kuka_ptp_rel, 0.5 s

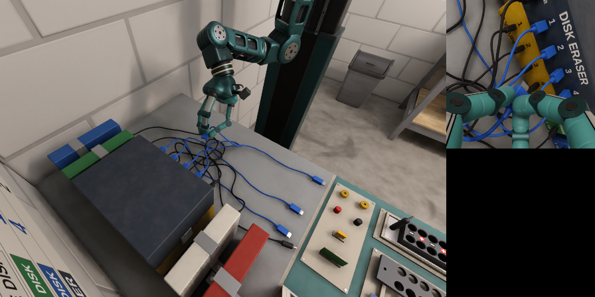R joints 25 -2 114 44 -107 26, 470 -31 131, 74 12 -66, 46 -80 38, 4, tips 0 -15 152, 0 0 144, -14 8 152. Torso joints 752. Base. Camera 779 236 542, -53 -36 -77, -59 81 3

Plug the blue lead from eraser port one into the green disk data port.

PTP_REL {A1 11.85, A2 9.55, A3 -13.83, A4 -1.32, A5 5.32, A6 -0.79}
GRIP(0.0)
SET_thumb({thumb_x 0.0, thumb_y 0.3, thumb_z 0.7})
SET_index({index_x 0.7, index_y 0.1, index_z 0.6})
SET_middle({middle_x 0.1, middle_y -1.1, middle_z 0.9})
